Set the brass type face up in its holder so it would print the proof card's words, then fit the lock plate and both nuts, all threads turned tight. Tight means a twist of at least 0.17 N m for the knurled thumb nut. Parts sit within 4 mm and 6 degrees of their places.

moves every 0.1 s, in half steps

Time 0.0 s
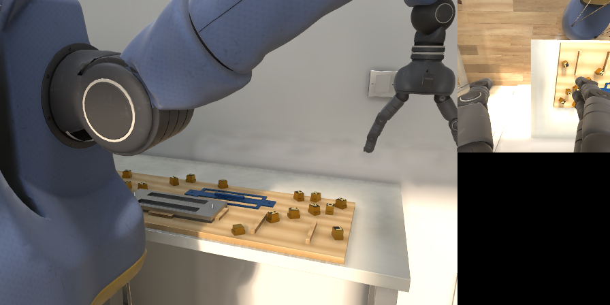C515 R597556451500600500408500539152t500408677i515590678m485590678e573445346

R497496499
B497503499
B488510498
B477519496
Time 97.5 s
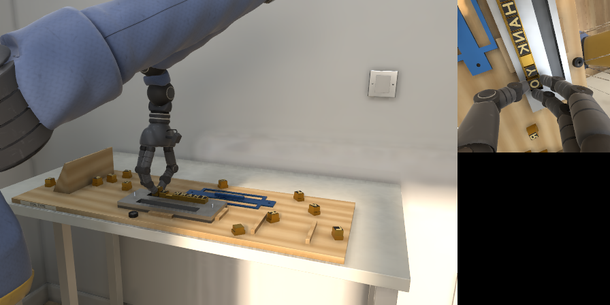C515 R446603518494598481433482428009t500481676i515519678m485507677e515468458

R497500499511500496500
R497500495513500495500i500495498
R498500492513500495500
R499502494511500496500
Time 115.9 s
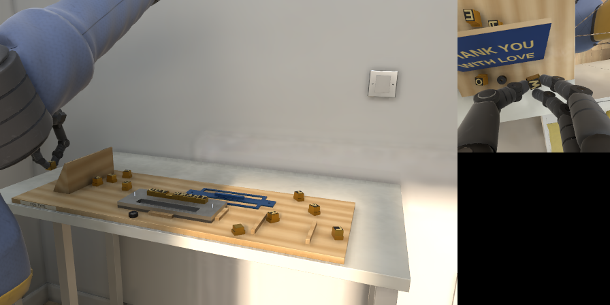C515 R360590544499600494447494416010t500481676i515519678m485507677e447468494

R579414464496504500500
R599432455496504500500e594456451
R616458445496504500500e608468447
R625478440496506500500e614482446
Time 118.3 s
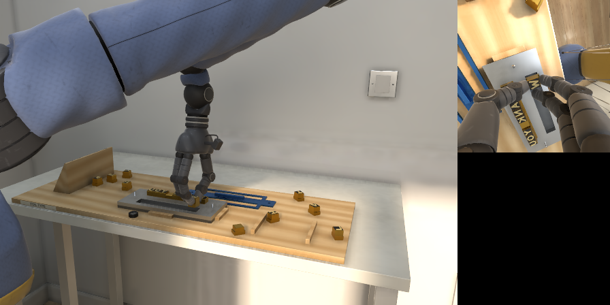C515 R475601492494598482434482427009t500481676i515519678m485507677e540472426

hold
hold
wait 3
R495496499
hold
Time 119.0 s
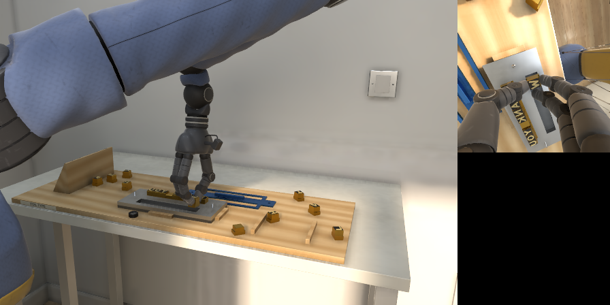C515 R475601492494598482434483427009t500481676i515519678m485507677e540473426

hold
hold
R499500498
R499504498
R499506498
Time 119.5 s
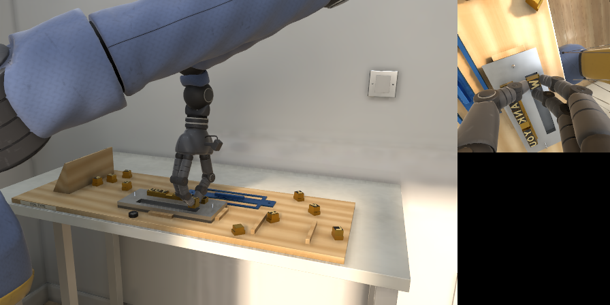C515 R475601492494598482434483427009t500481676i515519678m485507677e540473426

R497506499
R498502501
R499500503502500499500
R498500501505500497500
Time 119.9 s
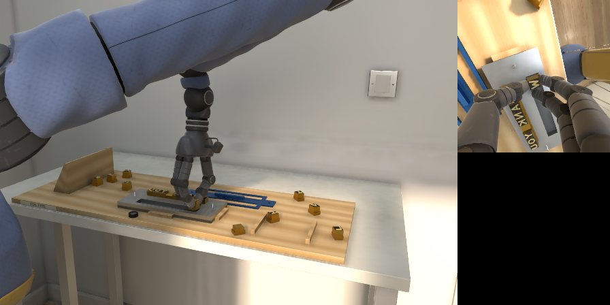C515 R475603493494598482434483427009t500481676i515519678m485506677e540474427

R496500498511500496500
R497502495515500494500
R496502493513500495500
R497502495510500497500
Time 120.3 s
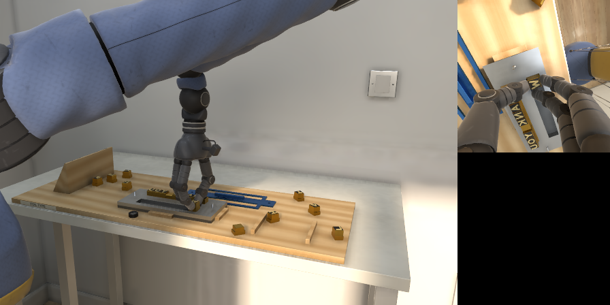C515 R475604492498600491433492426009t500481676i515519678m485506677e542474423

R498500497506500499500
R498500497
R498500497502500499500
hold
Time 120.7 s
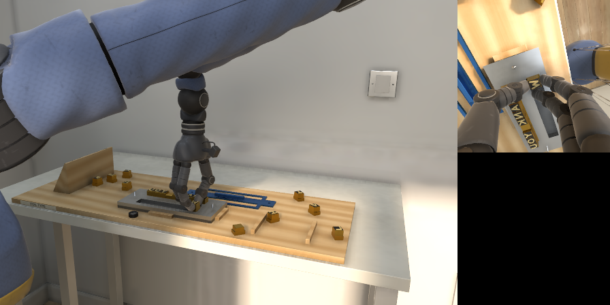C515 R475604492498600494433495426009t500481676i515519678m485506677e543475422

hold
Rt500502500i500495498
R497500499498502501500t500501500i500498499
Rt500499500i500501500m500501500
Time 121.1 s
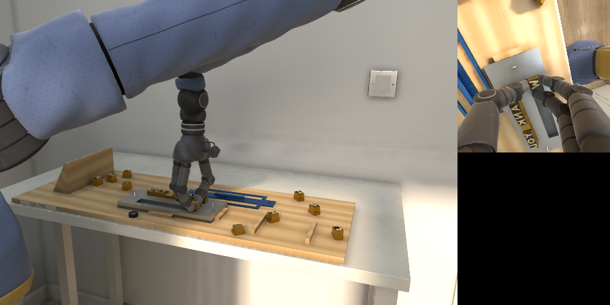C515 R475604492498600494433495426009t500481676i515519678m485506677e543475421

R497498499t500498500i500502500m500503500
R497490499t500496500i500503500m500504500
R496480500t500495500i500504500m500505500e495488496
R485468511500502500500t500492501i500507500m500517501
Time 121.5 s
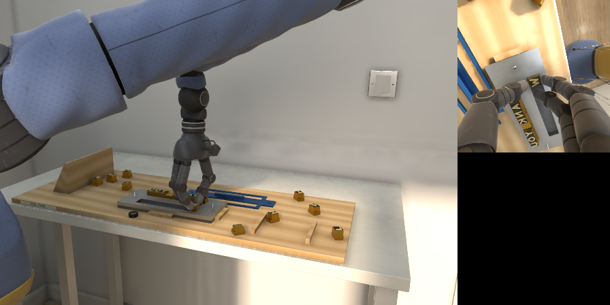C515 R475603492498600494432494426014t500479676i515522678m485509677e542473421

R475462524500506500500t500495501i500504500
R460470543500510500500m500512501
R447486560500514500500t500499500
R435496579500518500500t500499500e456500580
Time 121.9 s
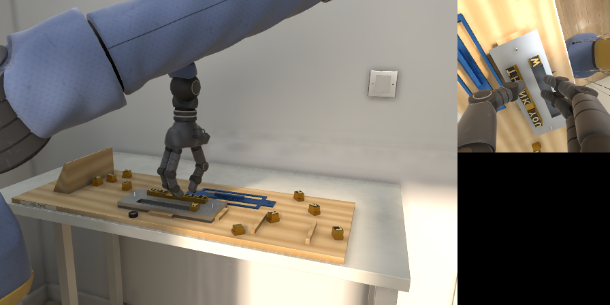C515 R469597498497600494429494430030t500473677i515527678m485525678e537471430

R423496590503522501500m500501500e447502588
R417496596503524501500e443506590
R413496598504526502500e441512589
R413498598504526502500e437516587
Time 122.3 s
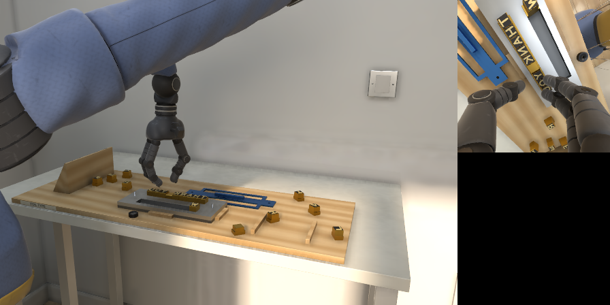C515 R451597521496600495417494445032t500472677i515527678m485526678e524471450

R415498597503524501500
R415498597503524501500
R414496600505524501500
R416496599505524501500e423520574
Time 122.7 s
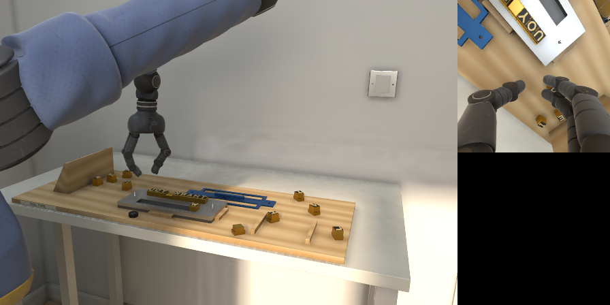C515 R433597542494600497408494461032t500472677i515527678m485526678e508475468

R417496596504524500500e418518570
R425496587504522500500e425520562
R435500572504520500500e437522550
R453504555504514500500e452520537
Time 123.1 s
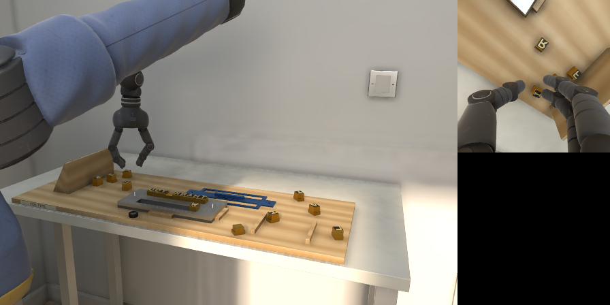C515 R417597561494600499403494476032t500472677i515527678m485526678e491478481

R466510538503510501500e467520526
R481514520
R492514507503502501500
hold
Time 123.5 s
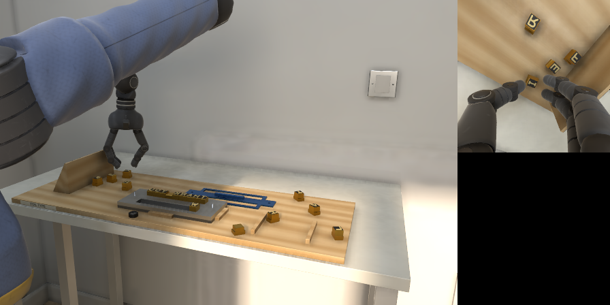C515 R412600566494600500402494481032t500472677i515527678m485526678e486481485

R499500498
hold
hold
R499510498t500503499i500498499m500498499
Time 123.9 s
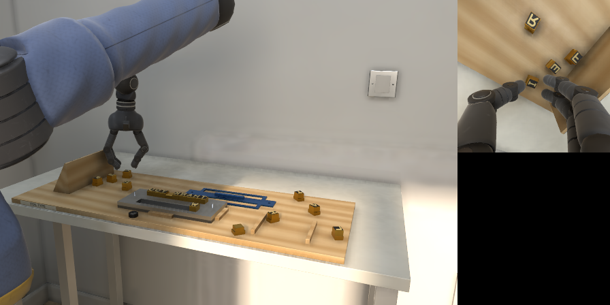C515 R412600566493600501402494481032t500472677i515527678m485526678e486481485

R502522496t500506499i500495499m500496499
R502526496500498500500t500502500i500498500m500499500
R501524497t500503499i500497499m500497499
R497518499t500498501i500501501m500501501
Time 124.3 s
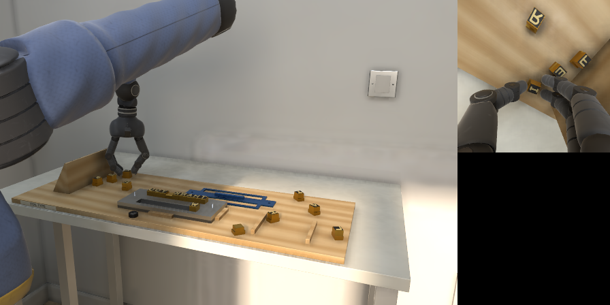C515 R413606566493600501402493480024t500477676i515523677m485523677e487484486

R497512499
hold
Rt500499500
hold
R497498499
Rt500505500i500494500m500495500
